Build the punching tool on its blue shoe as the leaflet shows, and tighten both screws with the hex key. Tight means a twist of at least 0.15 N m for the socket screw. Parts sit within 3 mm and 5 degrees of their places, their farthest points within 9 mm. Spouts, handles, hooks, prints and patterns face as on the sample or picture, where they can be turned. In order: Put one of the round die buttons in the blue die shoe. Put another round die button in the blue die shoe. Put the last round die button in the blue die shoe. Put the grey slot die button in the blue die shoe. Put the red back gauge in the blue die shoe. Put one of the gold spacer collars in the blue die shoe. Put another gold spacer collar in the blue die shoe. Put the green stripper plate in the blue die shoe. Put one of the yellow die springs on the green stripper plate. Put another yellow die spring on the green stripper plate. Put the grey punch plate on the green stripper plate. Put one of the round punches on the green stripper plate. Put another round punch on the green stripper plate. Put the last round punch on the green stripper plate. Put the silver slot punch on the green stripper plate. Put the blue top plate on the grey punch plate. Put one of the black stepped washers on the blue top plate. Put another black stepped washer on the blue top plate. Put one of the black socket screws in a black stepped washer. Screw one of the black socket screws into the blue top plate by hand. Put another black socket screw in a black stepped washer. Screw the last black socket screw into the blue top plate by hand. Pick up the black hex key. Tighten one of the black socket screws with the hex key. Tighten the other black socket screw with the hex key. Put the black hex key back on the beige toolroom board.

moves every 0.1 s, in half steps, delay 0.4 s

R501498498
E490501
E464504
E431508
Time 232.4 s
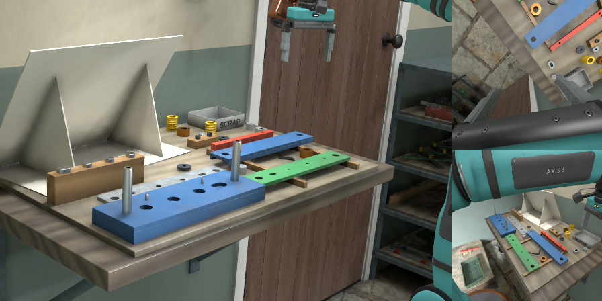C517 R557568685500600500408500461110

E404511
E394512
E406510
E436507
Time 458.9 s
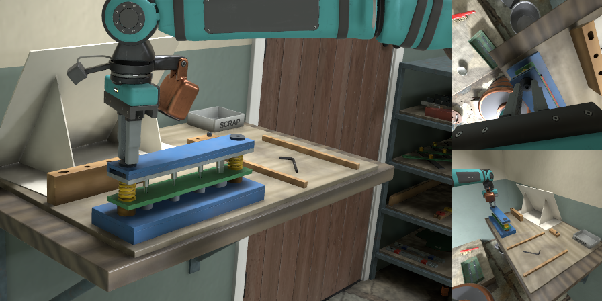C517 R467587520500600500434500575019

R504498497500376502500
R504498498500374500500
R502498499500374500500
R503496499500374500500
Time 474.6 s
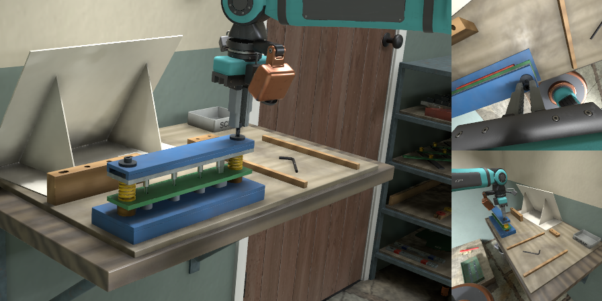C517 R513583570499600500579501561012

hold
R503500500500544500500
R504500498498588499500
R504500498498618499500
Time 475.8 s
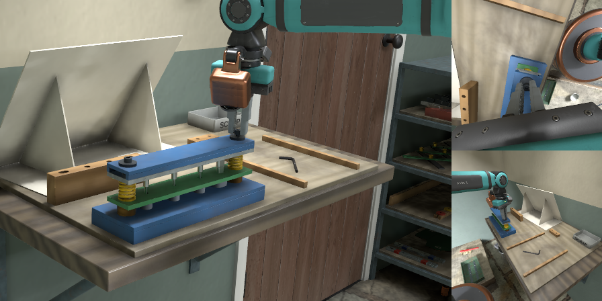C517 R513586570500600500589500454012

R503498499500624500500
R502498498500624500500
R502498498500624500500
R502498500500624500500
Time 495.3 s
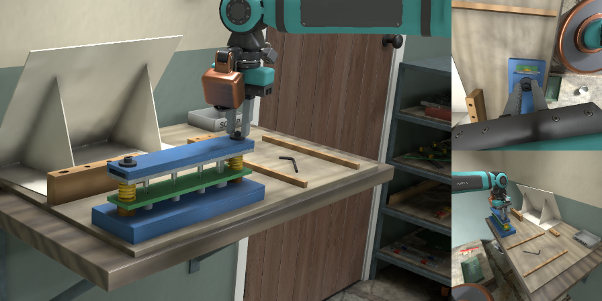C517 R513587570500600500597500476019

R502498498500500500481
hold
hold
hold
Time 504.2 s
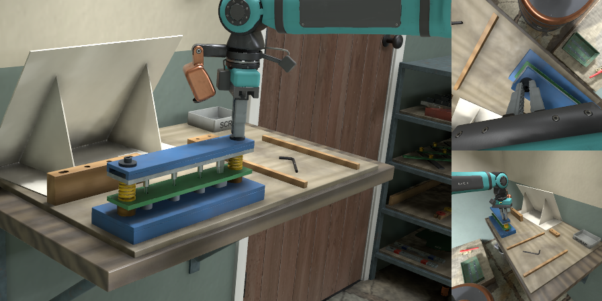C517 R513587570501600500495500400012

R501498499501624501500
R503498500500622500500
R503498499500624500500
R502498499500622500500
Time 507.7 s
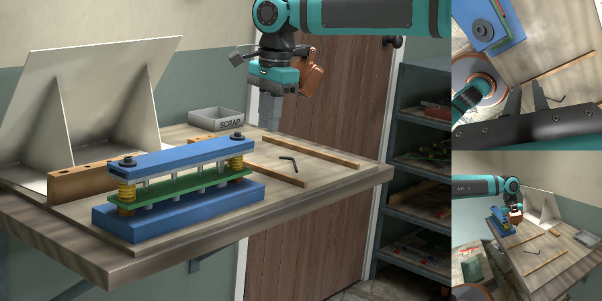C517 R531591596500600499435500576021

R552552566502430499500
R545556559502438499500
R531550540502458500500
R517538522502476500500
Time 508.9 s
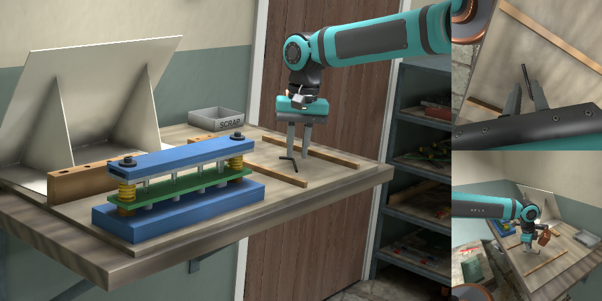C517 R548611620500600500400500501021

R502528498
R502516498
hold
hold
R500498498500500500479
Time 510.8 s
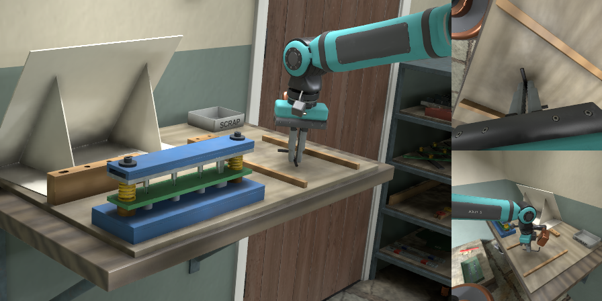C517 R547612619497600508400498492006

R483474486530466503500
R482476484529466502500
R480476484529468502500
R481478483529468503500
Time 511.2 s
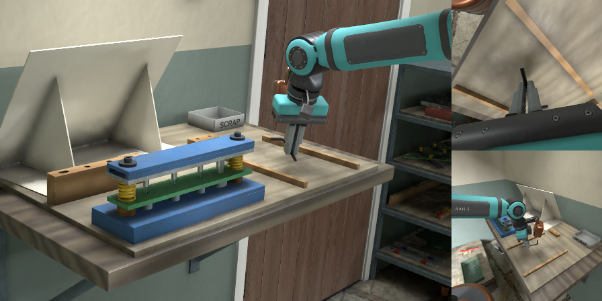C517 R544607617491596526404499471006

R482476482530466503500
R480476482529466502500
R480476483529466499500
R480476484529466500500
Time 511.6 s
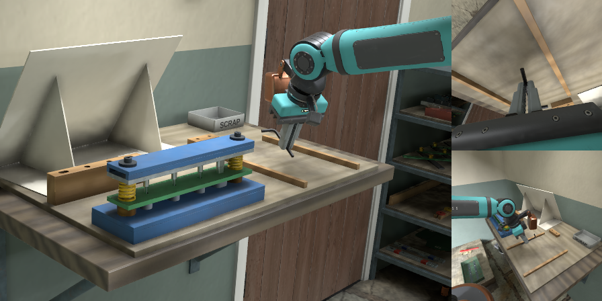C517 R540603614483590541412506452006

R482476481530466500500
R480476480528468501500
R480476481528468499500
R479478481530468499500
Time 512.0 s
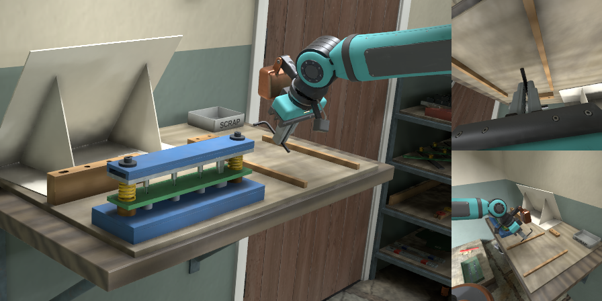C517 R536599611473581552425516436006

R480476480531468499500
R482476481532468497500
R481476482530468497500
R479476480530468498500
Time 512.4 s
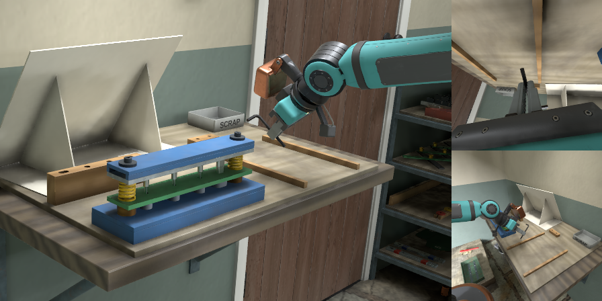C517 R532595608462571559440530426006

R480476479531468500500
R481476479532468500500
R479474477532468501500
R476472474530470503500
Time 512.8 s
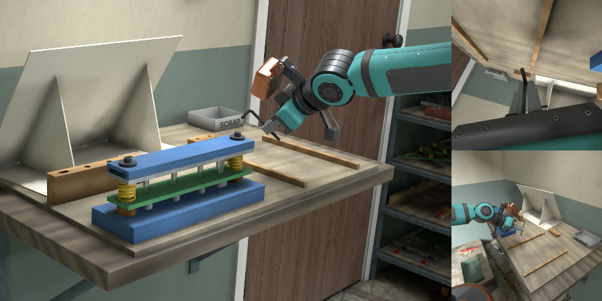C517 R528591605450559563456546423006

R474468470527470512500
R472466468524470518500
R472464465520470525500
R471462466518470527500
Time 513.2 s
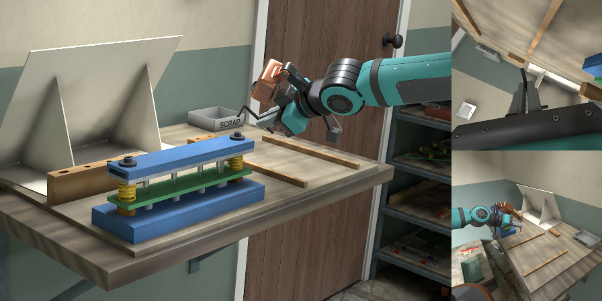C517 R524587601437546563471561426006

R474464467519470525500
R476468468524470519500
R480470473530472513500
R484476476534474508500
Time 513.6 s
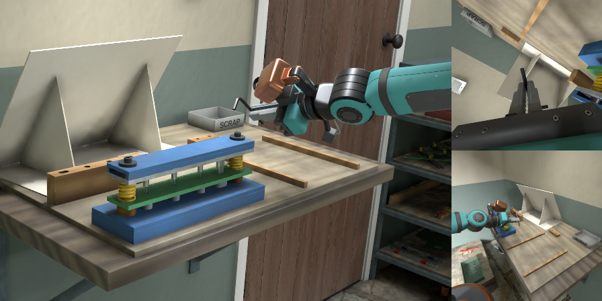C517 R519581595421528554476567430006

R486480481537476503500
R488482483537476499500
R491484484539478497500
R491486484539478498500
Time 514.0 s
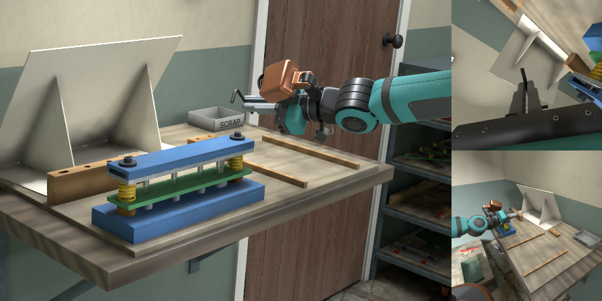C517 R515575590410512542481577439006

R492488484539478498500
R492488485538478497500
R493490485538478497500
R495490487538478498500
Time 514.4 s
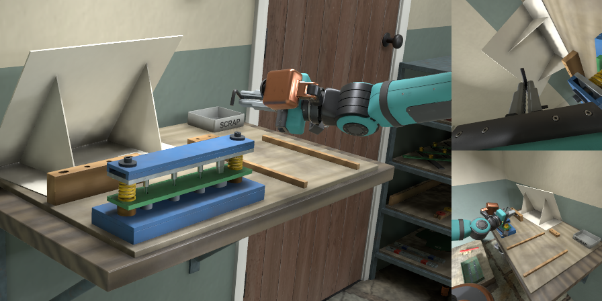C517 R513573587405504530490590458006

R495494487538476498500
R498496488536476498500
R498500490536476498500
R499504490535476498500
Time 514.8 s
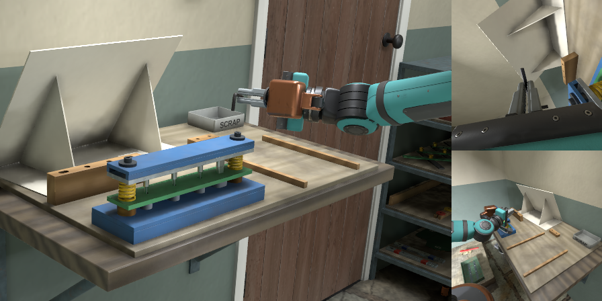C517 R511571585401499517496598480006

R500512492528478495500
R500518494520484497500
R503514494510490499500
R502506496504496500500
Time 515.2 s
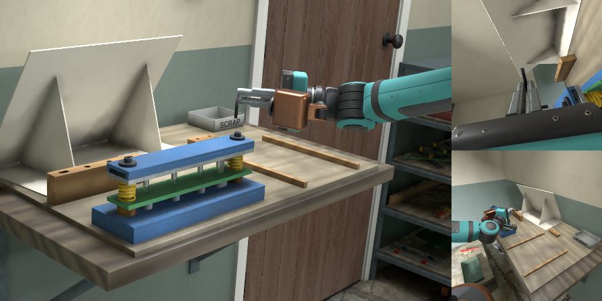C517 R511571583400499501499600504006

hold
hold
hold
hold
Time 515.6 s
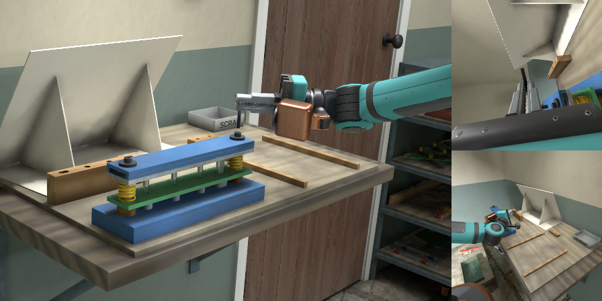C517 R511574582400500493499599513006

hold
hold
R500498498
R498498498
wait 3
R500502500
R500504500502498498500
R502506500
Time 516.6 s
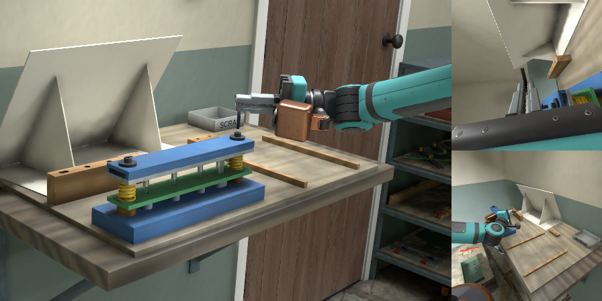C517 R511574582400500493499599513006

R502504500
R502504498
hold
R502500496
R502500496
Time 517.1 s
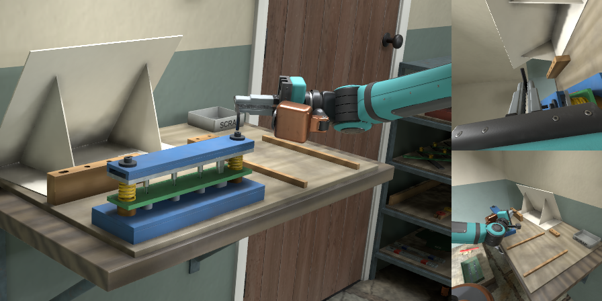C517 R511575582400501492500599514006

R500504498494500500500
R500506502486500500500
R500508504480500499500
R502508504482500500500
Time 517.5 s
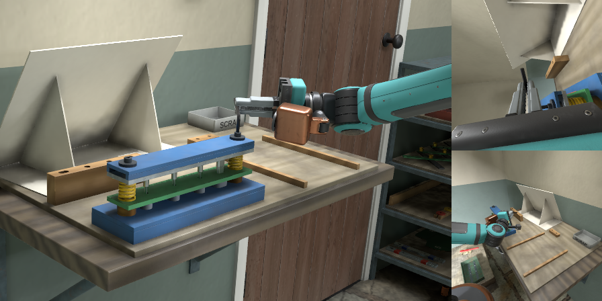C517 R511576582400501492500599513006

R502504502488500500500
hold
hold
hold
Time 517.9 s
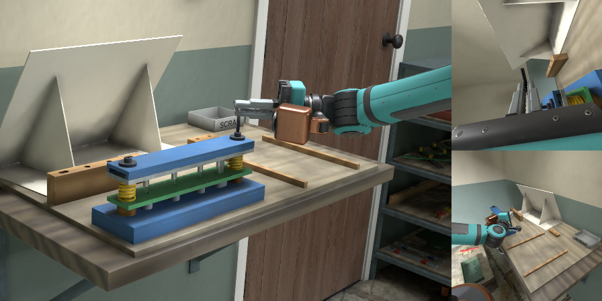C517 R511577583400501492500600505006

R500502498
R500504498500502500520
hold
hold
hold
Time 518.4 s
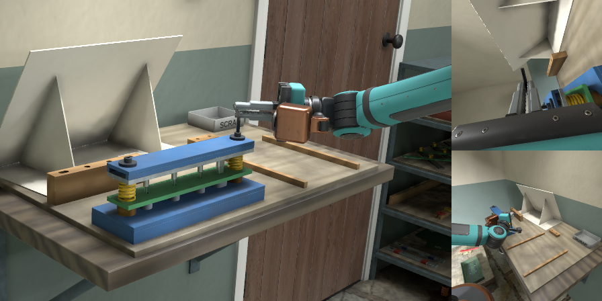C517 R511578583400500492500600501006

hold
R498498499
R493496498498498500474
hold
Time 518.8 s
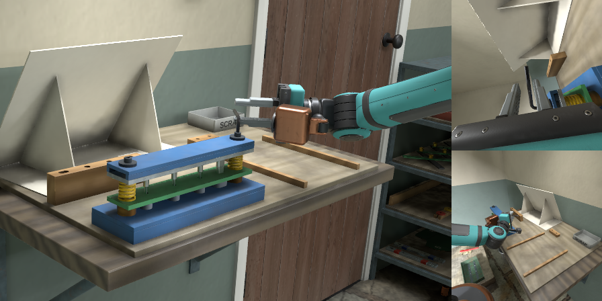C517 R511579583400500493500600501026

hold
hold
hold
hold
R506498499500512502500
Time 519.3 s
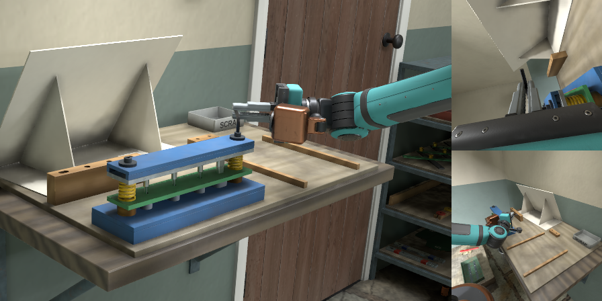C517 R509579583400500492500600500006

R512498500502524502500
R517498500501534502500
R520498499500538502500
R523498499500540500500
R524498496500540500500
R524498494499538498500
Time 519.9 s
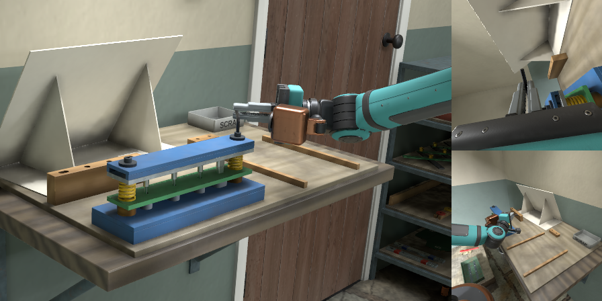C517 R511578583400499502499600500006

R522500493497534500500
R519498492497528500500
R516500492497524500500
R515498490499522498500
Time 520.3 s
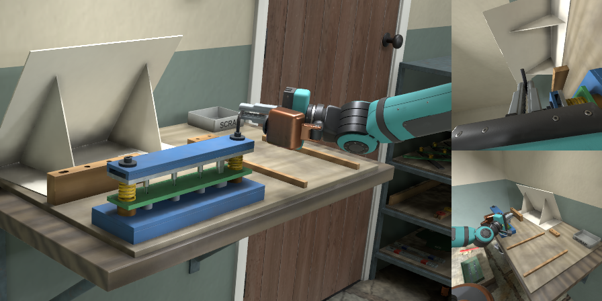C517 R514578584404498528498600502006

R515498490500522500500
R514498489500524500500
R513498488499524501500
R514498488499524498500
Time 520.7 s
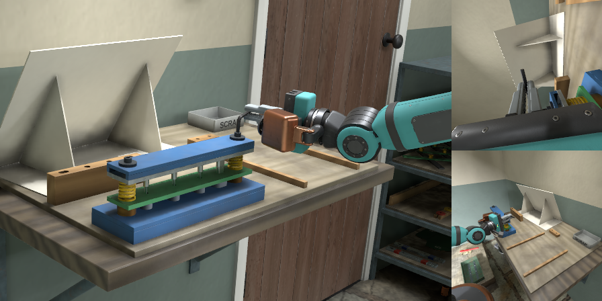C517 R517578583411498546498600501006

R515498487499528498500
R515498484499534498500
R517500483500538500500
R516500482498540499500
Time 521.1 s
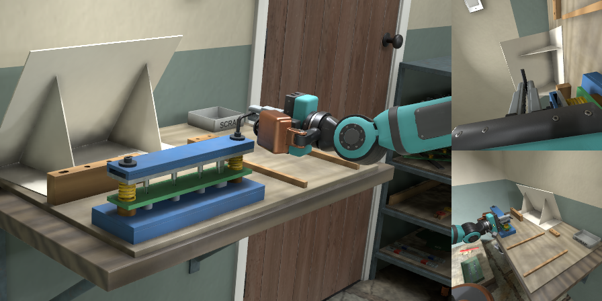C517 R519578582420498560498600501006

R515500481498540499500
R513500480498540499500
R512500479500540500500
R510500476500540500500
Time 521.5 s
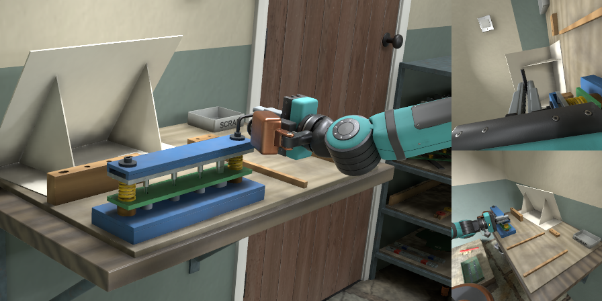C517 R522578581436498576499600502006

R509500475500540500500
R508500475498540499500
R505500476498536499500
R504500478498530499500
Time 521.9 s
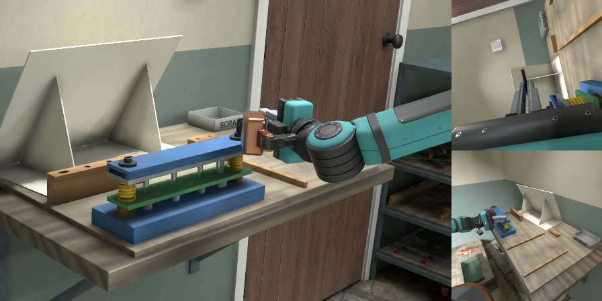C517 R524578578458498591500600502006

R501500484500520500500
hold
hold
hold
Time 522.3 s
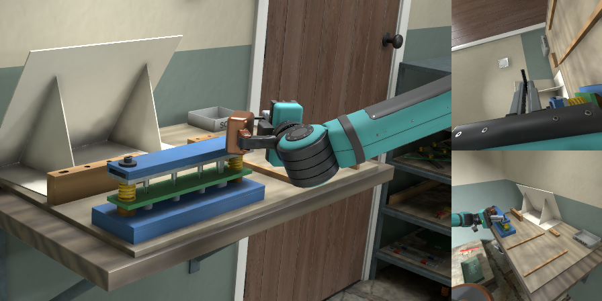C517 R526578574482499598500600501006

R499500498498496500500
R500500500497494497500
R499500502497492497500
R502500503496494498500
